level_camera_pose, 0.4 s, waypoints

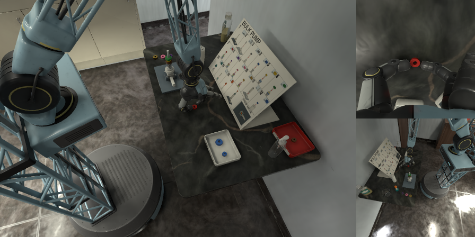R 47 795 596, 9 99 5, 85 -10 51, 23, tips 0 -24 158, 30 122 160, 0 22 160, -30 125 157. Camera 1551, -3 83 55, 100 4 0
R512699399509599505585490551023t500500500i500500500m500500500r500500500

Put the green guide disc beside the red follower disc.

R510690401509599505583490554031t500495500i500504496m500505500r500499500
